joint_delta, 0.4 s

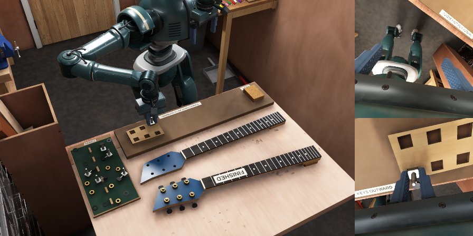R joints 76 91 -81 126 -93 86 -126, 322 -384 1011, 1 -1 -100, -32 -95 0, 19. L joints 117 5 -75 100 -60 101 -79, 284 -52 1245, 0 0 -100, 0 -100 0, 110. Torso joints 465. Base. Camera 1083 -1002 2036, -49 49 -72, 71 71 0

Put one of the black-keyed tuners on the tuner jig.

R500500501500500501500494 B500500500
